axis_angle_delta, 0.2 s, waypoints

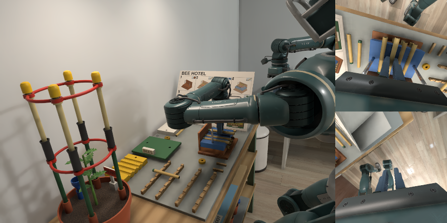R 329 -228 194, 0 1 -100, 3 -100 -1, 18. L 396 106 91, 1 0 -100, -37 93 0, 11. Base. Camera -202 807 566, 75 -54 -37, -61 -78 -11

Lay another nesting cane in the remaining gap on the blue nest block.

right position: 0.1 0.0 0.1; rotation: -0.10 -0.89 0.45 0.6
left position: 0.4 0.2 -1.0; rotation: -0.73 0.23 -0.64 0.4; gripper: 0.0
base: 0.0 0.0 0.0
